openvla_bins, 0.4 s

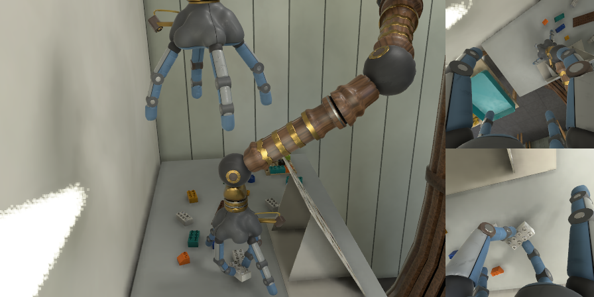R 41 313 1158, 4 93 37, -80 26 -55, 25, tips 0 -24 178, 133 0 169, 0 20 177, -133 0 168. L -23 -82 807, 5 93 37, -29 -34 90, 195, tips 0 110 179, 110 0 179, 0 -110 179, -110 0 179. Camera 769, -5 -93 -37

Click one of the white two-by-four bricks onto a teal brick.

125 104 151 128 124 127 13 128 128 128 125 128 129 128 128 128 136 128 133 128 128 128 128 128 128 255 128 128 128 128 128 128 128 128 128 128 128 128
